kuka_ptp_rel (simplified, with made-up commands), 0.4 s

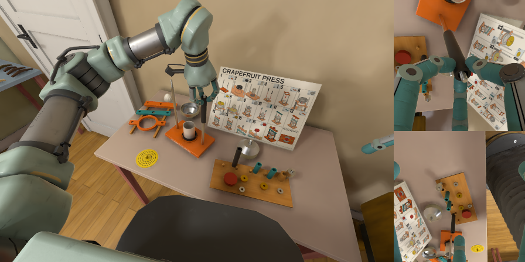R joints 126 73 -93 121 -120 143 46, 333 -370 340, 0 0 -100, -64 77 0, 142, tips 0 -82 147, 71 41 147, -71 41 147. L joints 93 25 -71 97 -139 123 58, 548 80 280, 24 -11 -97, 84 51 15, 14, tips 0 17 147, 12 -7 145, -13 -6 146. Torso joints 324. Base. Camera 104 14 599, 67 14 -73, 20 -98 0

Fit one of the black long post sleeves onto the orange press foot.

R: PTP_REL {A1 -0.05, A2 -0.04, A3 -0.03, A4 -0.08, A5 -0.02, A6 -0.05, A7 -0.03}
L: PTP_REL {A1 -14.35, A2 6.85, A3 3.72, A4 16.43, A5 -13.24, A6 -13.94, A7 12.38}
L: GRIP(1.5)
L: SET_thumb({thumb_x 0.0, thumb_y -0.9, thumb_z -1.2})
L: SET_index({index_x 3.2, index_y -1.8, index_z 2.3})
L: SET_middle({middle_x -0.9, middle_y -1.6, middle_z 0.8})
